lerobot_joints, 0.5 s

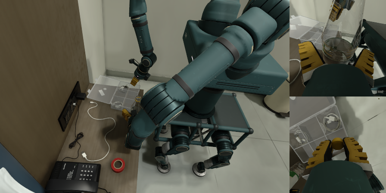R joints 4 93 -11 108 -158 43 -1, 395 -162 100, 31 -13 -94, -38 -93 0, 26. L joints 42 108 1 65 45 64 6, 367 80 93, 0 -99 -17, -100 0 0, 87. Torso joints 53. Camera 384 651 788, -6 -71 -71, -99 -4 12
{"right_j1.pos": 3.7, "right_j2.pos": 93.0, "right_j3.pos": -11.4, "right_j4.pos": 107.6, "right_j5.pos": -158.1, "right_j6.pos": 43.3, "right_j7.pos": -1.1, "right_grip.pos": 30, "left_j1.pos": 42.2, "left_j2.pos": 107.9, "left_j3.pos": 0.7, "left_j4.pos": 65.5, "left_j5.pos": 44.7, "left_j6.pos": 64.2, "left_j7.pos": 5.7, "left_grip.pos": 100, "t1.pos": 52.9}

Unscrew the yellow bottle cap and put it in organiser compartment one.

{"right_j1.pos": 5.0, "right_j2.pos": 95.6, "right_j3.pos": -11.4, "right_j4.pos": 104.5, "right_j5.pos": -158.6, "right_j6.pos": 43.5, "right_j7.pos": -1.0, "right_grip.pos": 5, "left_j1.pos": 42.2, "left_j2.pos": 107.9, "left_j3.pos": 0.7, "left_j4.pos": 65.4, "left_j5.pos": 44.7, "left_j6.pos": 64.2, "left_j7.pos": 5.7, "left_grip.pos": 99, "t1.pos": 52.9}
